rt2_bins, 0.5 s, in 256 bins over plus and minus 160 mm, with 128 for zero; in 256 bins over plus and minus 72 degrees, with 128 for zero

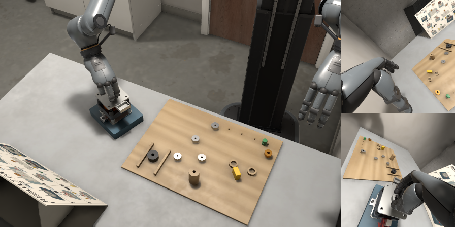R 424 -527 130, -1 5 -100, 79 62 2, 19, tips 17 27 124, 25 62 124, 6 63 124, -14 43 57. L 522 61 316, 0 0 -100, -93 36 0, 96, tips 17 13 122, 29 -106 123, 6 -107 125, -18 -107 121. Base. Camera 1204 -129 1038, -62 -16 -77, -22 98 -3

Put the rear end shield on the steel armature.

0 128 128 126 128 128 128 245 128 128 128 128 128 128 128 128 128 128 128 128 128 128 128 128 128 128 0 128 128 128 128 128 128 128 128 128 128 128 128 128 128 128
